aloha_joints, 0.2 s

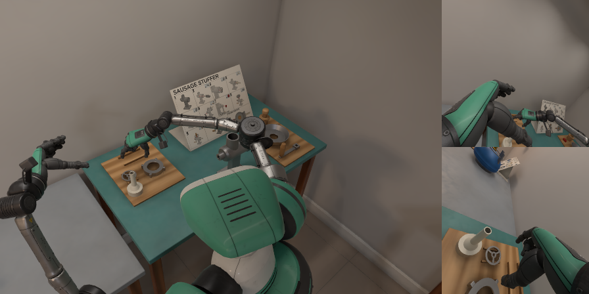R joints 124 48 -108 77 116 -42 -32, 706 -208 132, 24 1 -97, 64 75 17, 53, tips 15 0 124, 15 93 126, 6 43 74, -10 40 66, -21 39 60. L joints 84 19 -6 90 -104 82 -129, 599 85 430, -9 -93 -34, -97 16 -18, 96, tips 15 12 123, 21 -106 124, 4 -106 125, -13 -107 122, -28 -104 102. Torso joints 133. Base. Camera -92 430 1070, 39 -64 -67, -83 -55 4
[1.461, 0.324, -0.105, 1.568, -1.818, 1.425, -2.245, 1.00, 0.015, 0.012, 0.123, 0.021, -0.106, 0.124, 0.004, -0.106, 0.125, -0.013, -0.107, 0.122, -0.028, -0.104, 0.102, 2.158, 0.841, -1.890, 1.344, 2.022, -0.728, -0.558, 0.56, 0.015, 0.000, 0.124, 0.015, 0.093, 0.126, 0.006, 0.043, 0.074, -0.010, 0.040, 0.066, -0.021, 0.039, 0.060, 0.133, 0.000, 0.000, 0.000]

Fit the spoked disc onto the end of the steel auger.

[1.455, 0.324, -0.105, 1.566, -1.818, 1.423, -2.249, 1.00, 0.015, 0.012, 0.123, 0.021, -0.106, 0.124, 0.004, -0.106, 0.125, -0.013, -0.107, 0.122, -0.028, -0.104, 0.102, 2.124, 0.710, -1.962, 1.288, 1.899, -0.694, -0.509, 0.56, 0.015, 0.000, 0.124, 0.015, 0.094, 0.126, 0.006, 0.043, 0.074, -0.010, 0.041, 0.066, -0.022, 0.039, 0.059, 0.135, 0.000, 0.000, 0.000]
